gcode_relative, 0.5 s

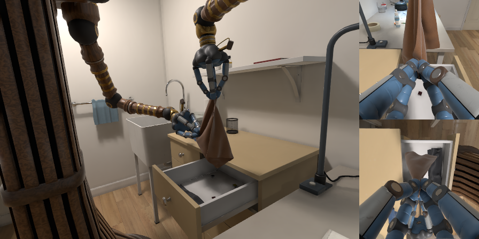R 461 -242 457, 0 -14 -99, -70 70 -10, 1, tips 0 -9 180, 11 3 184, 1 12 181, -12 -2 184. L 461 -116 282, -1 -98 -20, -70 -14 70, 0, tips 0 7 182, 11 -3 184, 1 -13 184, -12 1 182. Base. Camera 0 -781 494, 48 86 -18, 86 -50 -7

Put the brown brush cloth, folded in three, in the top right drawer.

T1 G91 G1 X0.5 Y-6.8 Z11.4 A0.0 B0.0 C0.0 S0.0
T2 G91 G1 X-0.7 Y-31.3 Z-3.5
